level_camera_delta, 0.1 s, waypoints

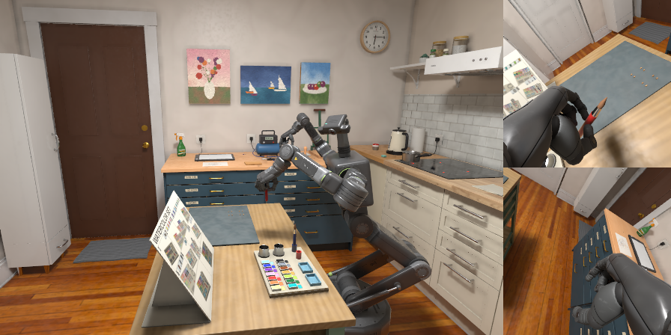R 236 349 2021, 0 100 0, -96 0 26, 32, tips 15 14 124, 15 79 125, 7 44 74, -10 41 66, -22 39 59. L 67 428 1299, 5 98 21, 100 -5 1, 1, tips 18 -35 106, 20 -57 108, 7 -45 63, -10 -43 56, -22 -42 51. Base. Camera 632, 0 23 97, 100 0 0

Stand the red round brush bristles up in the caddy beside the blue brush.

R500500500500500500499t500500500i500500500m500500499r500500500l500500499 L550500400537505500499t501492497i501508496m500500500r499501501l501501501 B500500500
